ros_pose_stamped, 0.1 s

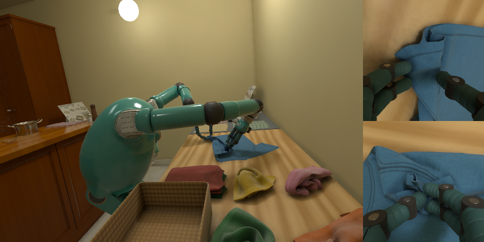R 523 -84 820, -60 3 -80, 2 100 2, 0, tips 0 -5 144, 12 8 146, -12 9 146. L 448 173 818, 41 -2 -91, 91 11 41, 29, tips 0 24 145, 12 -23 146, -12 -22 146. Base. Camera 301 -1035 1156, 0 98 -18, 99 -2 -12
right_pose: {position: {x: 0.5229, y: -0.0838, z: 0.8197}, orientation: {x: -0.009, y: -0.949, z: -0.012, w: 0.314}}
right_gripper: {position: 0.0000}
right_thumb: {thumb_x: 0.0000, thumb_y: -0.0050, thumb_z: 0.1443}
right_index: {index_x: 0.0115, index_y: 0.0077, index_z: 0.1464}
right_middle: {middle_x: -0.0115, middle_y: 0.0087, middle_z: 0.1461}
left_pose: {position: {x: 0.4482, y: 0.1732, z: 0.8182}, orientation: {x: 0.654, y: 0.726, z: 0.135, w: 0.164}}
left_gripper: {position: 0.0290}
left_thumb: {thumb_x: 0.0000, thumb_y: 0.0238, thumb_z: 0.1450}
left_index: {index_x: 0.0115, index_y: -0.0226, index_z: 0.1465}
left_middle: {middle_x: -0.0115, middle_y: -0.0220, middle_z: 0.1461}
base: {forward: 0.0000, left: 0.0000, turn_left: 0.000}

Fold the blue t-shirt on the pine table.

right_pose: {position: {x: 0.5229, y: -0.0840, z: 0.8200}, orientation: {x: -0.009, y: -0.949, z: -0.012, w: 0.314}}
right_gripper: {position: 0.0004}
right_thumb: {thumb_x: 0.0000, thumb_y: 0.0232, thumb_z: 0.1246}
right_index: {index_x: 0.0115, index_y: -0.0170, index_z: 0.1328}
right_middle: {middle_x: -0.0115, middle_y: -0.0142, middle_z: 0.1336}
left_pose: {position: {x: 0.4482, y: 0.1732, z: 0.8132}, orientation: {x: 0.654, y: 0.726, z: 0.134, w: 0.163}}
left_gripper: {position: 0.0300}
left_thumb: {thumb_x: 0.0000, thumb_y: 0.0244, thumb_z: 0.1450}
left_index: {index_x: 0.0115, index_y: -0.0234, index_z: 0.1465}
left_middle: {middle_x: -0.0115, middle_y: -0.0224, middle_z: 0.1462}
base: {forward: -0.0002, left: 0.0001, turn_left: 0.000}
